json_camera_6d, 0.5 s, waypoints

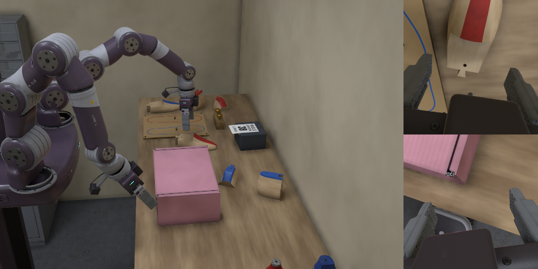R -173 181 1333, 43 61 66, 56 39 -73, 94. L -56 -52 1863, 3 88 47, -14 47 -87, 94. Base. Camera 949, 0 -88 -47
{"right": {"position": [-0.173, 0.181, 1.333], "rotation": [0.706, -0.686, 0.178, 0.563, 0.391, -0.728], "gripper": 0.094}, "left": {"position": [-0.056, -0.052, 1.863], "rotation": [0.990, 0.038, -0.134, -0.136, 0.469, -0.872], "gripper": 0.094}, "base": [0.000, 0.000, 0.000]}

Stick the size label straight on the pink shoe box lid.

{"right": {"position": [-0.173, 0.181, 1.333], "rotation": [0.706, -0.686, 0.177, 0.563, 0.392, -0.727], "gripper": 0.094}, "left": {"position": [-0.037, 0.002, 1.896], "rotation": [0.987, 0.078, -0.139, -0.160, 0.467, -0.870], "gripper": 0.094}, "base": [0.000, 0.000, 0.000]}
